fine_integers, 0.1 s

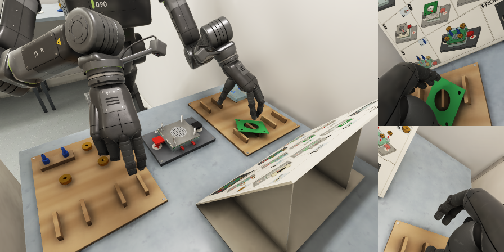R 601 -175 136, 0 0 -100, 98 -22 0, 41, tips 16 19 124, 24 75 126, 6 75 125, -10 41 66, -21 39 60. L 537 180 77, 3 0 -100, -94 -34 -2, 96, tips 15 13 123, 21 -106 124, 4 -106 126, -12 -107 122, -28 -101 104. Base. Camera 889 -249 446, -63 45 -64, 56 83 3
60077,-17457,13623,-24498,-19660,-53,4117,1550,1899,12437,2374,7520,12551,635,7514,12549,-1004,4068,6574,-2101,3882,5975,53702,18035,7741,-25562,18019,-346,9600,1494,1270,12284,2098,-10568,12422,403,-10631,12564,-1231,-10701,12176,-2769,-10088,10412,0,0,0

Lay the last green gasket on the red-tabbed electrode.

60069,-17468,13631,-24496,-19661,-57,4139,1541,1920,12436,2374,7547,12545,632,7521,12545,-1007,4068,6577,-2136,3887,5897,53997,19102,7731,-25408,18244,-332,9559,1503,1271,12294,2087,-10498,12464,408,-10650,12562,-1225,-10735,12161,-2846,-10415,10177,2,-17,-3
